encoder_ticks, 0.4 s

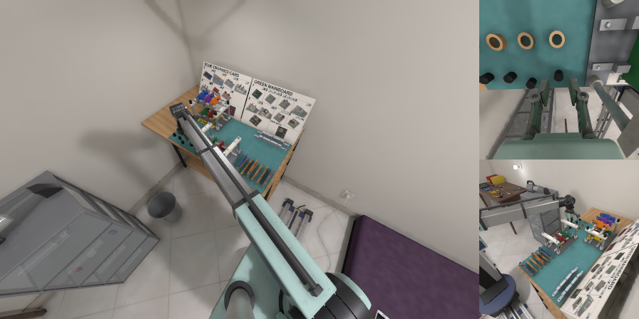R joints -67 87 232 230 0 -87 67, 403 850 61, 0 0 -100, 0 -100 0, 35. Torso joints 647. Base. Camera 15 210 826, 47 32 -82, 56 -83 0
1280,3038,232,230,2046,1058,2815,35,647,0,0,2048

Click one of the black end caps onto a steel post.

1280,3020,233,230,2046,1076,2815,30,647,0,0,2048
